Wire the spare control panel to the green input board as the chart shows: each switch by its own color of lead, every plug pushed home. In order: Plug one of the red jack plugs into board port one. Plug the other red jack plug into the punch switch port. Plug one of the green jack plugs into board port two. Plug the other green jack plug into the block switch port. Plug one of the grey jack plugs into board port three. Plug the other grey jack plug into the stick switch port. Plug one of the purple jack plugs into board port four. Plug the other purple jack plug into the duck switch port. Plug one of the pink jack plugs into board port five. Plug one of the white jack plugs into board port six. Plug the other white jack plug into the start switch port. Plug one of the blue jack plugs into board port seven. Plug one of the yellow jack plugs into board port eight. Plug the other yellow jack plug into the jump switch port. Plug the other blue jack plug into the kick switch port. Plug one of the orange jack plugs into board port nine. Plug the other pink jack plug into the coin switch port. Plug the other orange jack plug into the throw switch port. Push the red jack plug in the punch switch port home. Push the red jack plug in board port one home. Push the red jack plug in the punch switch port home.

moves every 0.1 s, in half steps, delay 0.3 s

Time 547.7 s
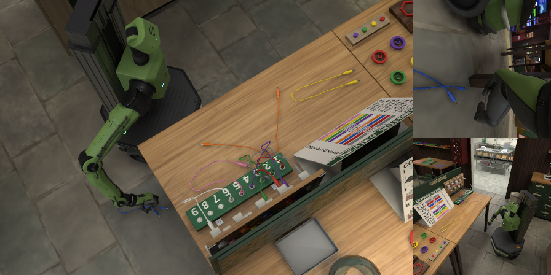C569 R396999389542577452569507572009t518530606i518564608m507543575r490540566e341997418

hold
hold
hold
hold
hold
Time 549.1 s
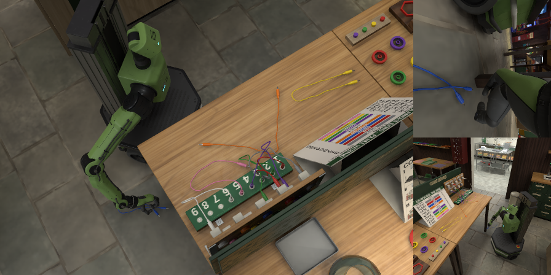C569 R396999388542577452569507572009t518530606i518564608m507543575r490540566e341999418

R502532498e502532496
hold
R500500500
hold
hold
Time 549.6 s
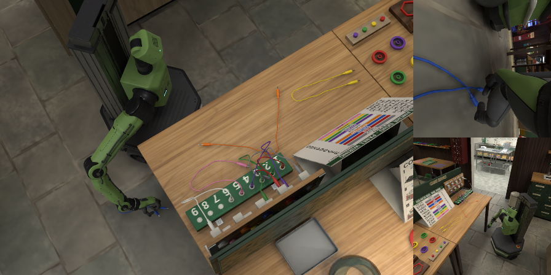C569 R396999388542577452569507572009t518530606i518564608m507543575r490540566e341999418

hold
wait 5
R513506481493502484500
R524510462486504471500
R526512464484504469500
R523512477486504475500
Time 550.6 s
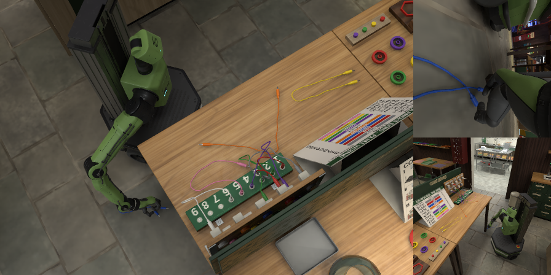C569 R396999388543576452569507572009t518530606i518564608m507543575r490540566e341999418

R515516487491506485500
R509520491494508494500
R504518496496508500500
R500514502
R493508508
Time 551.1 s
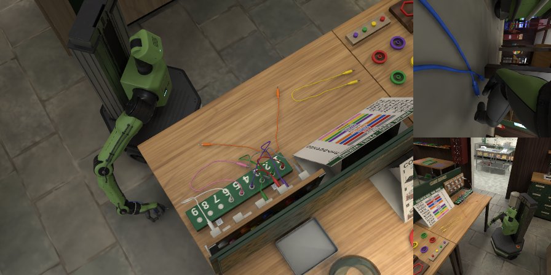C569 R402999380555559441573500568009t518530606i518564608m507543575r490540566e346999426

R487504515500498500500
R485502517
R485500517502496500500
R483500517
R485502517
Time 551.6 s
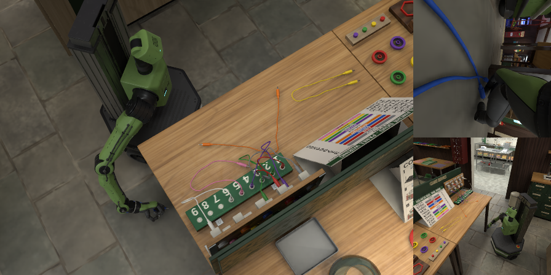C569 R400999383554559440574501567009t518530606i518564608m507543575r490540566e346999428

R491504513
R494504506
hold
R496504500
Rt501500500
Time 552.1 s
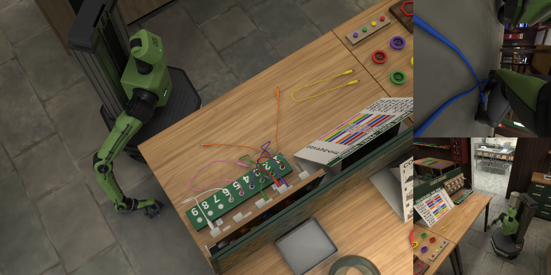C569 R398999386555559441573500568009t517530606i518564608m507543575r490540566e344999429

R496504500498500502500
hold
Ri500499499
Rt502500500
Ri500498500
Rt501504500i500496500
Rt501505500i501495500
R494506502i501495500
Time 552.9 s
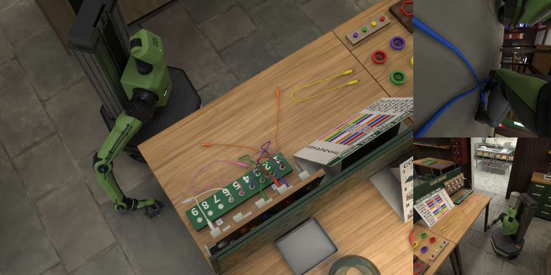C569 R397999386555560441573500568009t517530606i518564607m507543575r490540566e344999430

Ri501495500
R494506500i501494499
Ri501494499
Rt500502500
Ri501494499
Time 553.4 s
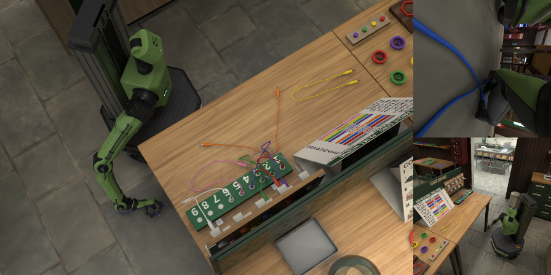C569 R398999387555559441573500568004t517534606i518562609m507543575r490540566e344999430

R494504498t500503500i501494499
Rt501498500
Rt501501498i501495497m500500499
R494502498498500502500t502509494i503488493m500500497r500501498
R492500499500498502500t502517490i504482488r500500497
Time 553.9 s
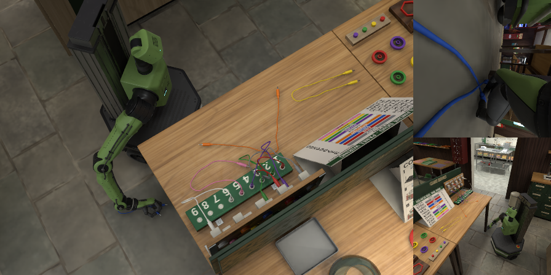C569 R398999387555559442573499568001t517536606i518561609m507543575r490540566e344999430

R494490498500496502500t502518490i504481488m500500497r500500497
R496478498502490500500m500500497r500500497
R500454500508482497500t502516491i504482489m500500497r500500497
R502442500512478495500t501512493i503486491m500500497r500500497
R502458500508484495500t501508496i502491495m500500497r500500497
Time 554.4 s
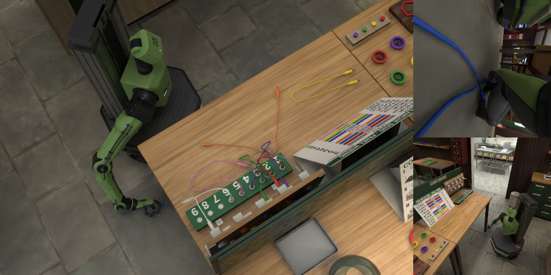C569 R397999387555560443572499569000t518536605i518559608m507543571r490540563e344999429

R500484500t501509495i502490494m500500497r500501497
R500498500500498500500t501508496i502491495m500500497r500501497
R500498500m500500497
Rt500508496m500501498r500501498
Rm500501498
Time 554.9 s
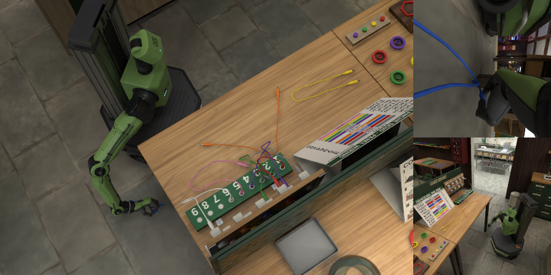C569 R397999387564562454563493578000t518536606i518559608m507544566r490541559e342999422

R500498496504502502500
R496484470515504509500t500505497i501493496r500501500
R493468446527508516500
R496460438537514518500i501494496
R500462444543520519500t500504498i500495497
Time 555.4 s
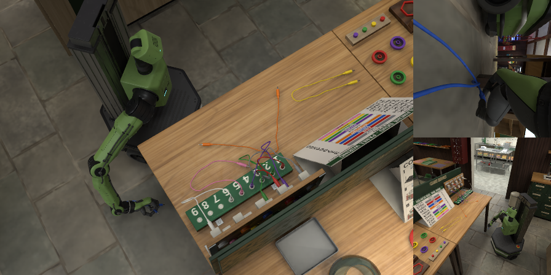C569 R397999387563563455563493578000t518536606i519559609m507545563r490542556e342999422

R505464452545524517500
R507464457545526517500t501503499
R512464461545528515500i501496498
R514464465545530515500t500503499
R516466469545534513500
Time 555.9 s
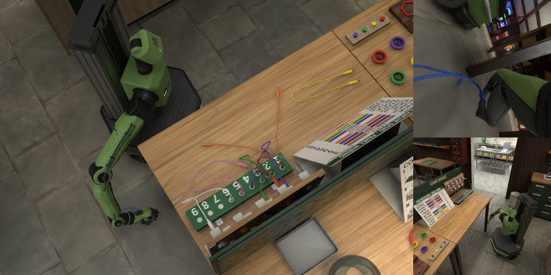C569 R396999373547584472575479563001t518536605i518559608m507545562r490543556e348999410

R516464471545534511500
R518464473547534511500t500504499m500500501
R518462475547536511500
R521462477547538511500
R521460477545538509500
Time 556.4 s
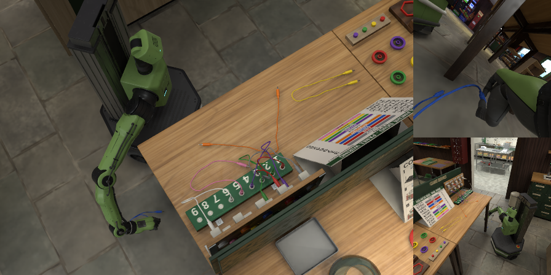C569 R399999365531595502592470524001t518536606i518559608m507545562r490543556e356999403

R523460477547538509500
R522458475547538509500i501495497
R524456474547538509500
R523460477543534507500i501495498
R515474485526522504500r500500501
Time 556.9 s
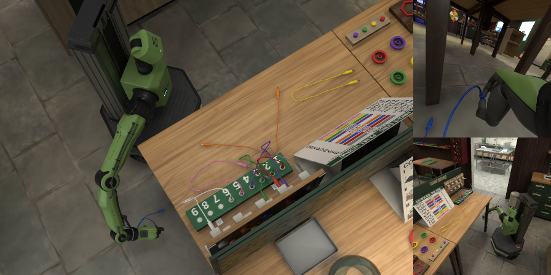C569 R404999360528591530596476483001t518536606i518559608m507545563r490543556e359999400

R504490496
R500498500502502500500
hold
hold
hold
